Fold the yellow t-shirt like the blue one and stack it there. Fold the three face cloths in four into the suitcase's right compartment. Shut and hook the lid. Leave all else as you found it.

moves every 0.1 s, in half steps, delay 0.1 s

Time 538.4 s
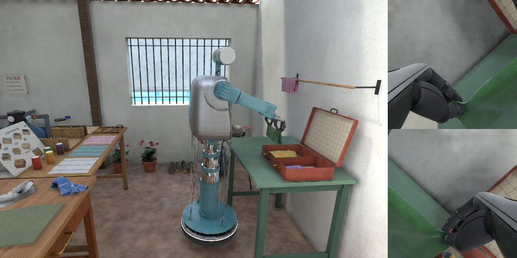C516 R665629676518598501598482508000t514537624i523550625m503551625e614574603 L661629724517598501402517492000t515463625i521448626m503450624e578569773

R500506500 L500506500
R498520500 L498520500e503502496
R496532500500500502500 L496534500
R496538500 L496538500
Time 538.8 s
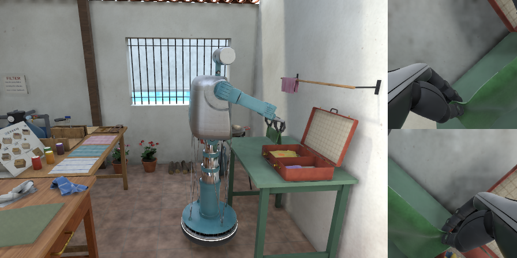C516 R665632677518598501598482508000t514537624i523550625m503551625e613574603 L661632724517598501402517492000t514463625i521448626m503450624e579569773

R498538500 L496538500
R496538500 L498536498
R490536499 L492536499
R480534498 L480534498
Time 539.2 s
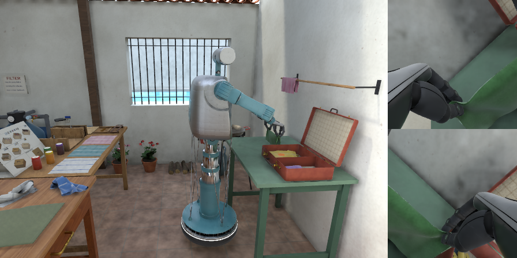C516 R664640677517599501598483508000t514537624i523550625m503551625e611578605 L660640724517598501402517492000t514463625i521448626m503450624e578573771

R471532495 L471534497
R469532496e493516495 L469532496
R469534496e494514497 L467532496
R469534498 L468534498
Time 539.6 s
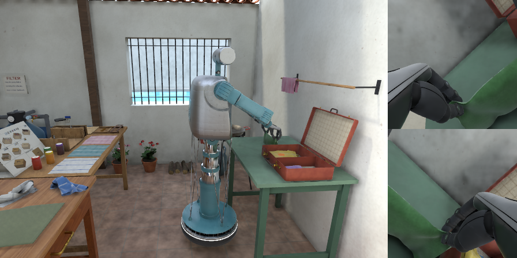C516 R658647676517599502598483508000t514537624i523550625m503551625e609582604 L654647724517598501402517492000t514463625i521448626m503450624e575577771

R467532496 L468532498
R463528496 L465528496e488510501
R461526495 L461526495
R461524497 L461526495
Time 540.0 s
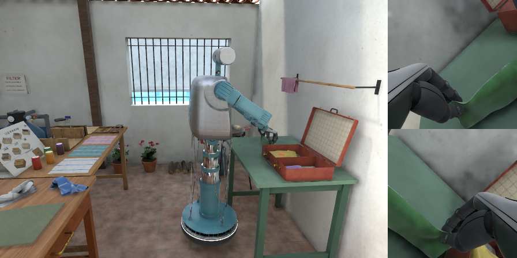C516 R651653675517599502598483508000t514537624i523550625m503551625e607586604 L647653723518598501402518492000t514463625i521448626m503450624e572580772

R461526495 L461526497
R461526495 L461524497
R461524495 L461524497
R461520497e490512497 L461522495
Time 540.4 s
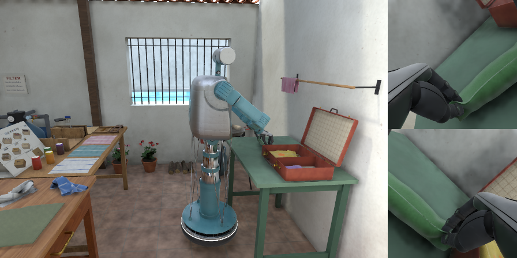C516 R643659675517599502598483508000t514537624i523550625m503551625e604591602 L638659722517598501402517492000t514463625i521448626m503450624e568582773

R461520497e492512499 L461520495
R461520497e490514497 L461518497
R461520495e488516497 L461518497
R461518495e486514498 L461520497
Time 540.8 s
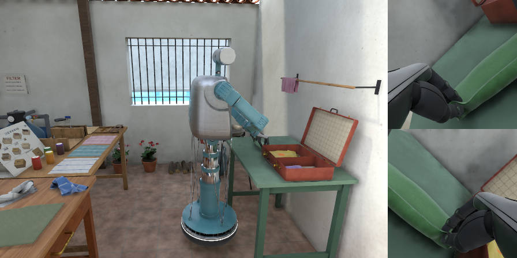C516 R634663674517599502598483508000t514537624i523550625m503551625e601594602 L630663722518598501402518492000t514463625i521448626m503450624e564585774

R459518495e486514498 L459520495
R459518497 L459518495
R459518497 L459518495
R459516497 L459516497e488506501
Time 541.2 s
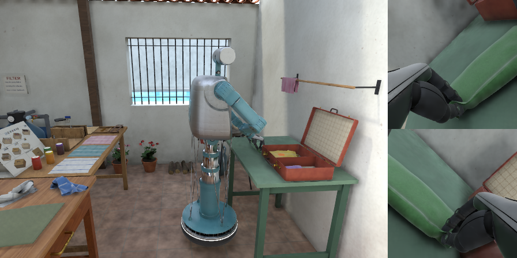C516 R626667673517599502598483508000t514537624i523550625m503551625e598597602 L622667721517598501402517492000t514463625i521448626m503450624e559586774

R465514496 L465514496
hold
R496502499
hold
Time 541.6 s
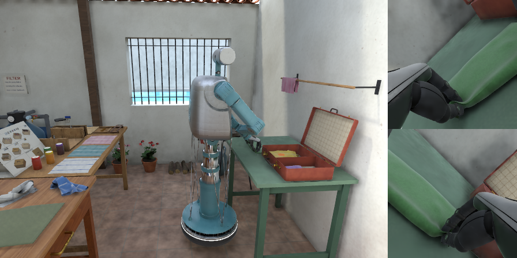C516 R620668673517598502598483508000t514537624i523550625m503551625e596600601 L616669720518598501402518492000t514463625i521448626m503450624e557587775

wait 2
R498500500 L496500500
R496500500t503521492i497490495m501496497 L494500501t503478491i499513494m501502498
R494498499t502503497i498506499m501508499 L492500501t501496497i500497498m501491500
R492498499t501489500i499514501m501514500 L492500499t501510500i500486500m501483501
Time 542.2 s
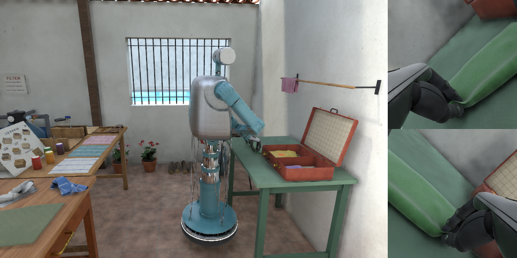C516 R620668673517599502598483508000t514537624i521552625m504552625e596600601 L616668721517598501402517492000t515463625i522447626m503449624e557587775

R494498499t502486501i500517501m500513500 L494498499t500514500i499485500m501484501
R494496501t501486501i500515500m500512500 L496496499t500515501i499486500m500487501
R494496501t500494500i500506499m500506500 L494496499502500500500t500506500i500494499m500495500
R494498499i500501500 L494498499i500499499m500499500
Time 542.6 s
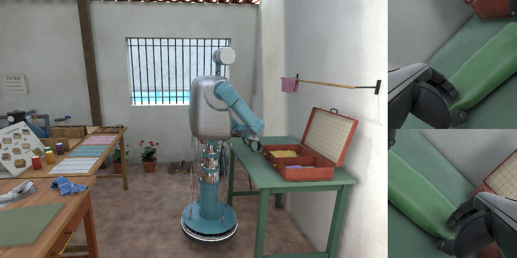C516 R618668673517599502598483508030t515524624i521570625m504569625e595600601 L614668720517598501402517492031t515476624i521430626m504430625e556587775

R494498499 L494498499t500499500m500501500
R494498499 L494498499
Rt500501500
hold
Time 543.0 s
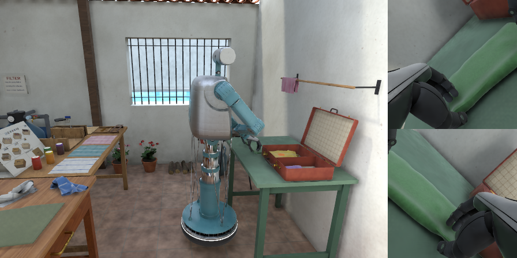C516 R617667672517599502598483508031t515524624i521570626m504570625e595600601 L613668720517598502402517492031t515476624i521430625m504430625e556587776

hold
R500480502t500494500i500506499m500506500 L502480500t500506500i500494500m500494500
R500462502t500493500m500507500e514484496 L502460500t500507500m500493500
R500454500i500505500e518480496 L502452502498498500500
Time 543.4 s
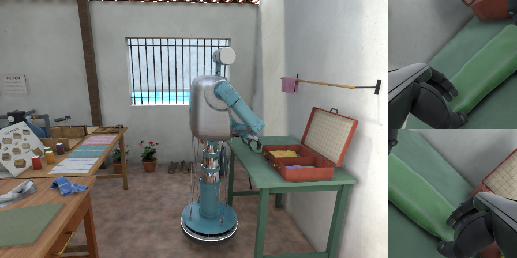C516 R617665673517599502598483508036t515522624i521573625m504573625e595600601 L613665720517598502402518492037t515479624i521427625m504427625e555587776

R498456500500498500500 L504456501498500500500
R500466504500488500500 L510468503500512502500
R503480506498476502500 L518478502500526504500
R505486505497468504500 L523486503500532504500
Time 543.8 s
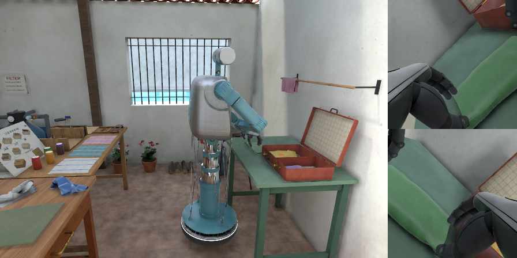C516 R617657673517599503598483514043t515518624i521576625m504577625e599597599 L614657720517599501401517497044t515483624i521424625m504423625e555581779

R505486507499468504500 L525488503500532504500
R503486508499468504500e526470481 L523486503500530504500
R503488508499468504500e526468483 L523486503500532504500
R503486508499468504500e522468483 L525486503500532504500
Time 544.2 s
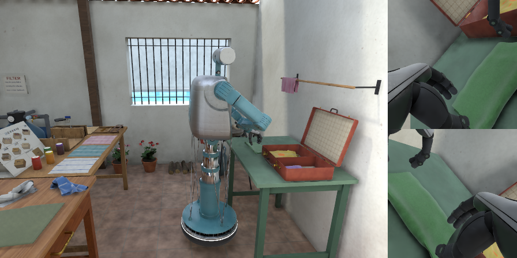C516 R617654675513599504592486537043t515518624i521576625m504577625e603591594 L619654721513599498403514520044t515483624i521424625m504423625e556575782

R503486508499470504500e520470483 L524486501500532504500
R503486508499470504500e520470485 L523486503500530504500
R505486507499468504500e518468486 L523486503500530504500
R505486507499468504500e519466488 L523486503500532504500
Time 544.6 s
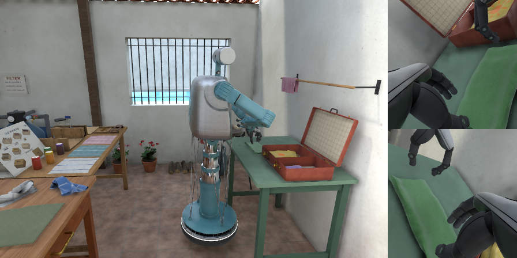C516 R618651677509599506581489557043t515518624i521576625m504577625e608585591 L624651721510599496410511542044t515483624i521424625m504423625e560569784

R505486507499472504500e517466492 L522486501500530504500
R503492506500482502500 L514490502500518502500
R500496502 L506496501
hold
